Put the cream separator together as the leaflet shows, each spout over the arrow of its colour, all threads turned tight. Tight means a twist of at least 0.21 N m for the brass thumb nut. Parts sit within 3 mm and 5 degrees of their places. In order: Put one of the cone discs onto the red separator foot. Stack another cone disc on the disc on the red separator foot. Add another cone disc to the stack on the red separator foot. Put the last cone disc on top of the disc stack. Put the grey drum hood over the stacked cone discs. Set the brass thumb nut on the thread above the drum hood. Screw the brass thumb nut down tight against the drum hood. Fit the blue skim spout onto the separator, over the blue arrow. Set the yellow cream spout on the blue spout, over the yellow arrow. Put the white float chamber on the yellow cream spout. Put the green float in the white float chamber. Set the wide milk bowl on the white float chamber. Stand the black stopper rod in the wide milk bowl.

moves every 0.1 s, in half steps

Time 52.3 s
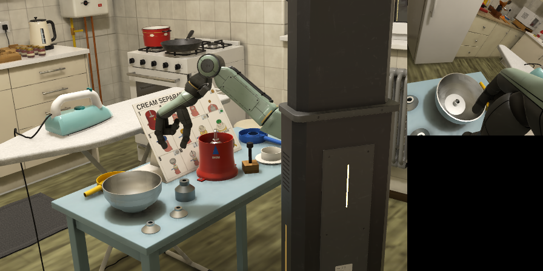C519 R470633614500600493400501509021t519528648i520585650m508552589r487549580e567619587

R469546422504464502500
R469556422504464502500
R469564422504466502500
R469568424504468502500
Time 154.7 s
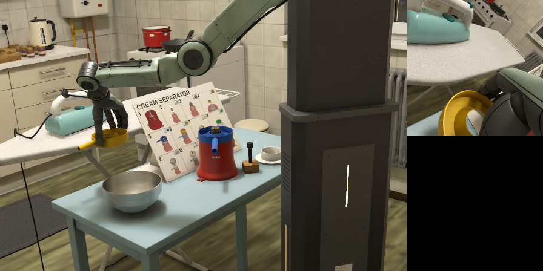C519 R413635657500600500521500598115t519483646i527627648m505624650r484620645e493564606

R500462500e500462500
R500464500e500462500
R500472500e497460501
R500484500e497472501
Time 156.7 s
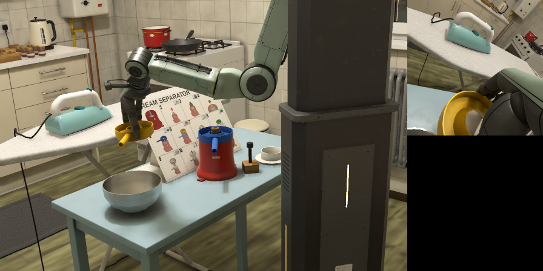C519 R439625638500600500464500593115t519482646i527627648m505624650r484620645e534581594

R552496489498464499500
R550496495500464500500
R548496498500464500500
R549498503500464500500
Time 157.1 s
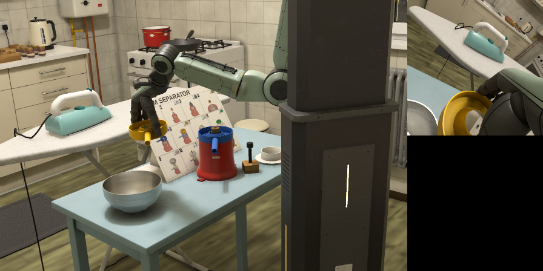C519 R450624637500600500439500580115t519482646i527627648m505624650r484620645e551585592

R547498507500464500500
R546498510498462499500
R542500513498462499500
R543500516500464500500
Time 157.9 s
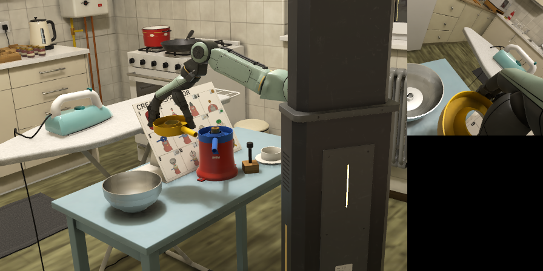C519 R469624644500600500406500533115t519482646i527627648m505624650r484620645e565586588

R539500527500462500500
R538502529500464500500
R539504531501464498500
R540504534501464498500
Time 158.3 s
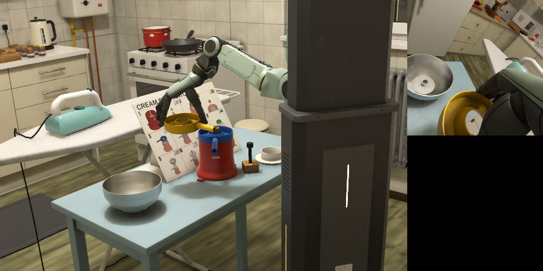C519 R477625651499600500400499505115t519482646i527627648m505624650r484620645e563586590

R539502536501464498500
R540504538499462497500
R541506543499462497500
R544508546501464498500
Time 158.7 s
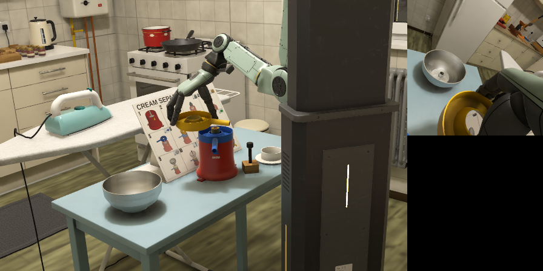C519 R487626660499600500403499476115t519482646i527627648m505624650r484620645e559585598

R547510548501464498500
R550512551499464497500
R553516555499464497500
R553518555501466498500
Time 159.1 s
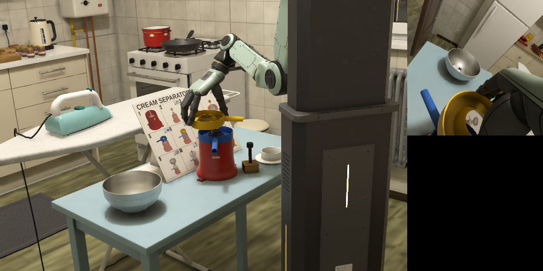C519 R498629671499600500414499450115t519482646i527627648m505624650r484620645e555583611

R544518544501472498500
R535516532501480498500
R520510515501490498500
hold
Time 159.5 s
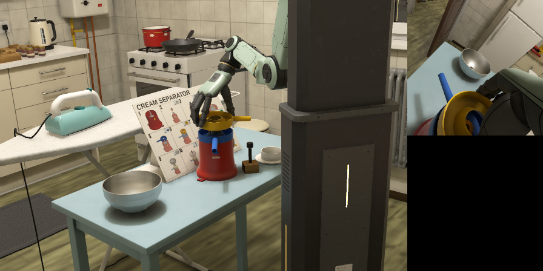C519 R504632677499600500421499439115t519482646i527627648m505624650r484620645e554581619

hold
Rt502520504i498491502m501495500
hold
R496508498
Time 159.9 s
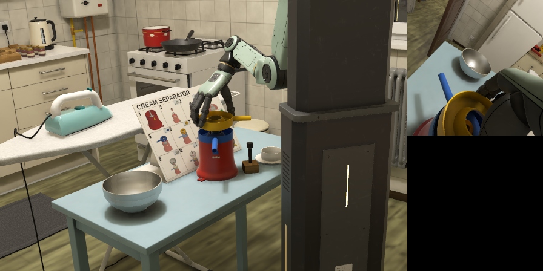C519 R504632677500600500421500439115t520484646i526627648m505624650r484620645e554581619

R495516496500498500500
R498520495t499517504
R499520497
R500522500
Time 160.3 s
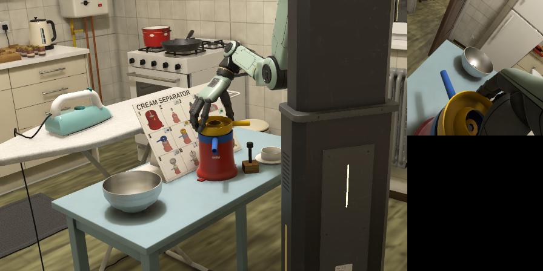C519 R504637676500600500421500438115t520483646i526628648m505624650r484620645e554581619

R502518501
R502510501
R500504500t499519504i501490503
hold
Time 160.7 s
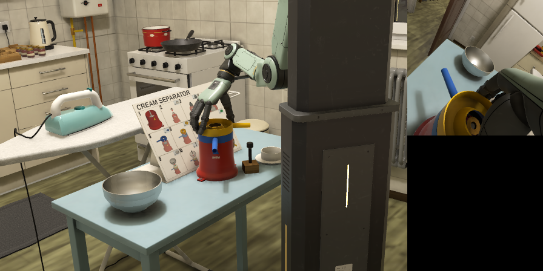C519 R504638676499600499421499438115t520483646i526627648m506624650r484620645e554581619

hold
hold
Rt499509503i500495502m500497501
Rt500499500i500501500m500499500
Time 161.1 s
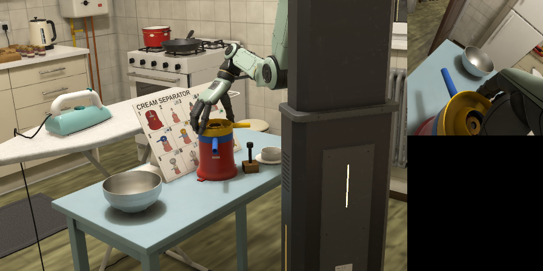C519 R504639677499600499421499438115t519482645i527627648m506624650r484620645e554581619

R499500497m500501500r500501500
R498498499i500502499
R500498500t501502501i500502499m500501500r500502500
R500494500t500501501i500503499m500502500r500502500
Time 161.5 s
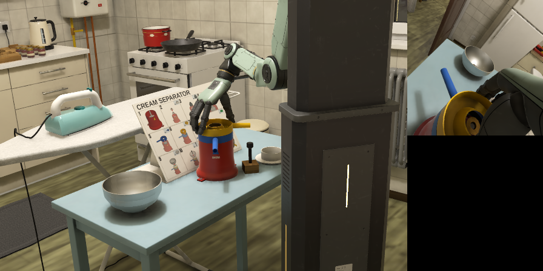C519 R504638676500600500421500438115t520480645i527628648m506625650r484621645e554581619

R500482500t500498499i500509496m500505498r500506500
R502468501t500494497i500510494m500508496r500511497
R506460511500504500500t500494495i500509493m499510494r500513495
R515456528500510500500t500497497i501504496m499506496r500510495
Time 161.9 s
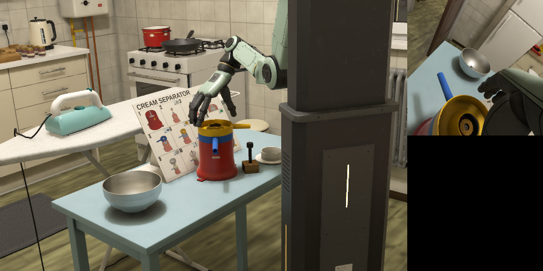C519 R505631678500600500420500440115t520475642i527637644m506635645r484634641e554581619

R529458549500516500500t499500499r500505497
R543464568498522499500t500500499i501493504m500498502r500497502
R554474574498528499500t500503501i500490506m500494504r500492505
R561484571501532498500t500506503i500488506m500491505r500489505
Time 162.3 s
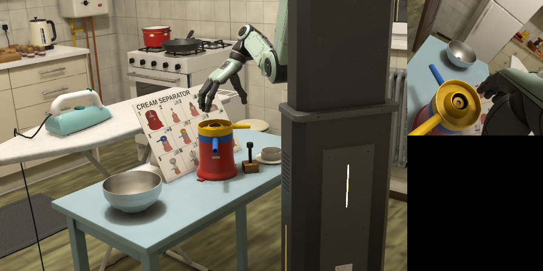C519 R515624693500600499410499456115t520477642i527630647m505632647r484631644e556578627

R563500561501534498500t500509506i500489505m500489504r500489503
R564514550501534498500t500510505i500490502m500489502r500494501
R566530538503534499500t500510504i500494501m500496501r500496500
R567542528503534499500m500497500r500496500
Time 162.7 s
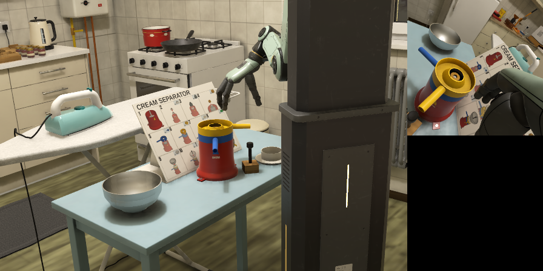C519 R530628703500600500402500482112t519489648i527618650m505621650r484621645e562578629

R565556516500534500500t500504502i500499500m500497500r500496500
R564566507500534500500i500499500
R564576498503530499500t500502500
R561580493503526499500t500503500
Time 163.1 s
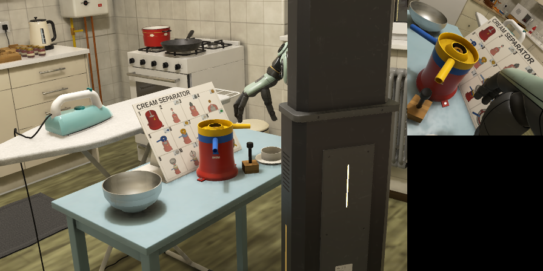C519 R542641705499600499400499504108t519491648i527617650m505618650r484618645e567580624

R556580491501522498500
R552576489501518498500t500501500
R542560492501514498500i500499500m500499500
R529542497501510498500t500501500i500501500
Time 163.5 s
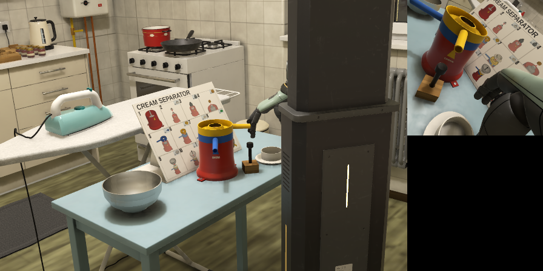C519 R555658703499600499402500519105t519493649i527617650m505618650r484618645e571581621

R515522500i500501500
hold
hold
hold
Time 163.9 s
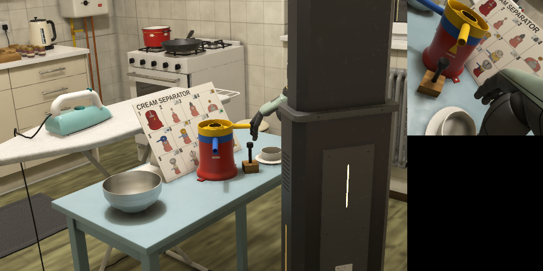C519 R556660703500600499402500520104t520495649i527618650m505617650r484618645e571581621

R500514500
R500530500
R501544498
R501556498t500501500i500499500m500498500r500498500
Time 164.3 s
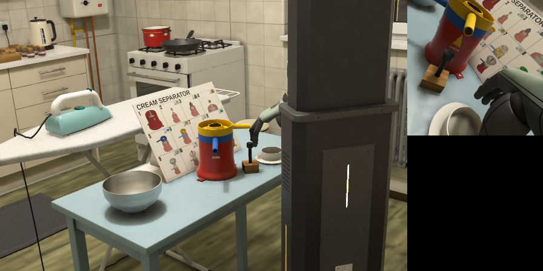C519 R556666703500600499402500520104t519495649i527618650m505617650r484618645e572580623

R500552500t500505500i500495500m500495500r500495500
R499538502m500495500r500495500
R500520500t500504500i500496500m500495500r500495500
Rt500501500i500499500m500499500
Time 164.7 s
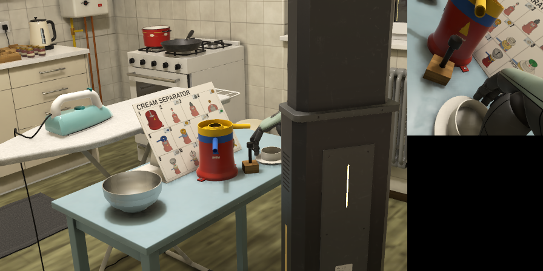C519 R556675703500600499402500520093t520500649i527613650m505612650r484613645e572578628

R501500498t500506500i500497500m500498500
Rt500502500i500498500
Rt500503500i500498500m500498500r500496500
Ri500499500m500497500
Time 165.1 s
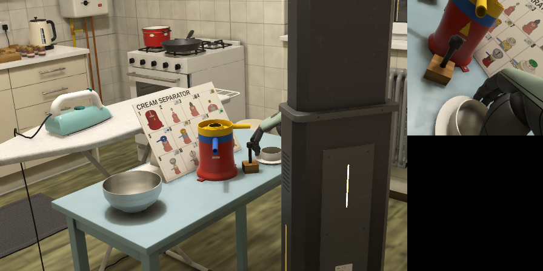C519 R556675703500600499402500520087t520503649i527610650m505610650r484609645e572578627

Rt500504500i500495500m500494500r500494500
Rt500507500i500492500m500492500r500492500
Rt500510500i500490500m500490500r500490500
Rt500511500i500490500m500490500r500495500
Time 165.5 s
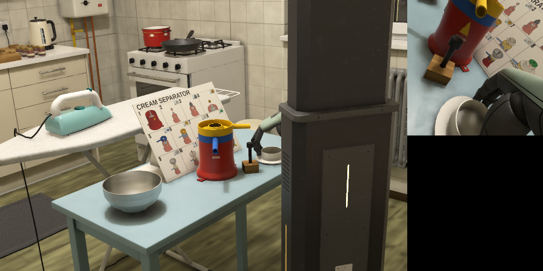C519 R556675703500600499402500520075t520508649i527603650m505602650r484599645e572578627

Rt500502500i500499500m499500500
Rt500509500i500498500m500500499
Rt500515499i500495500m500498499
Rt500516500i500493500
R500496500t501516499i500490499m500493499r499499500
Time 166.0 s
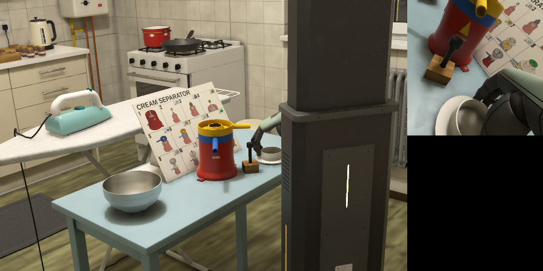C519 R556675703500600499402500520074t519510649i527603650m505603650r484599645e572578627

R500482500r499497500
R497464501500502500500
R491440505500506500500
R485420509500510500500
